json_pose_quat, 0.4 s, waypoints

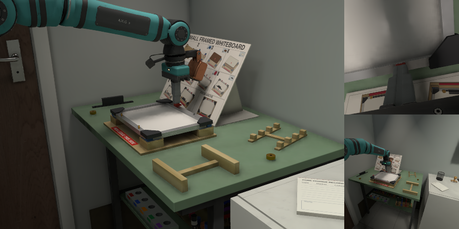R 790 -16 870, 0 0 -100, 9 100 0, 0. Base. Camera 58 -1116 1258, 52 80 -32, 83 -56 -5
{"arm": {"position": [0.790, -0.016, 0.870], "rotation": [0.003, -0.046, -0.999, -0.001], "gripper": 0.000}, "base": [0.000, 0.000, 0.000]}

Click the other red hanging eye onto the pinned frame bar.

{"arm": {"position": [0.789, -0.016, 0.872], "rotation": [0.001, -0.046, -0.999, -0.001]}}
